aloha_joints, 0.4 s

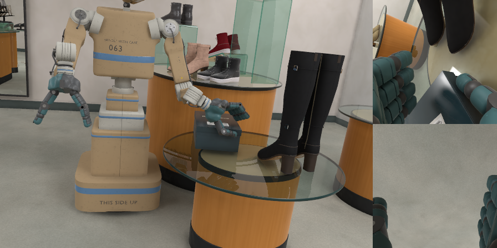R joints 41 13 89 13 -110 -78, 639 -233 173, 21 0 -98, 0 100 0, 156, tips 0 -96 181, 43 93 184, 14 93 184, -14 93 184, -43 93 184. L joints 19 17 92 136 100 -72, 498 545 142, 3 87 -49, 44 -45 -78, 69, tips 0 50 180, 43 -46 184, 14 -46 184, -14 -46 184, -43 -46 184. Torso joints 312. Camera 1951 -28 548, -94 21 -27, 19 98 9
[0.323, 0.300, 1.601, 2.366, 1.740, -1.253, 0.44, 0.000, 0.050, 0.180, 0.043, -0.046, 0.184, 0.014, -0.046, 0.184, -0.014, -0.046, 0.184, -0.043, -0.046, 0.184, 0.715, 0.233, 1.557, 0.233, -1.913, -1.369, 1.00, 0.000, -0.096, 0.181, 0.043, 0.093, 0.184, 0.014, 0.093, 0.184, -0.014, 0.093, 0.184, -0.043, 0.093, 0.184, 0.312]

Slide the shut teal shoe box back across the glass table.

[0.241, 0.315, 1.688, 2.360, 1.759, -1.263, 0.44, 0.000, 0.048, 0.180, 0.043, -0.046, 0.184, 0.014, -0.046, 0.184, -0.014, -0.046, 0.184, -0.043, -0.046, 0.184, 0.716, 0.233, 1.555, 0.232, -1.911, -1.370, 1.00, 0.000, -0.096, 0.181, 0.043, 0.093, 0.184, 0.014, 0.093, 0.184, -0.014, 0.093, 0.184, -0.043, 0.093, 0.184, 0.312]
